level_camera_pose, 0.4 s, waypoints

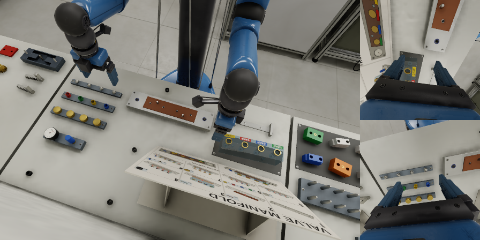R -251 578 443, 0 100 0, 95 0 -31, 94. L 147 600 274, -1 100 0, 30 0 95, 76. Base. Camera 1534, 3 90 44, 100 -3 0
R437645361500600500595500469094 L537650319499600500530500595076 B500500500

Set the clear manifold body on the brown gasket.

L564647303500600500530500595076
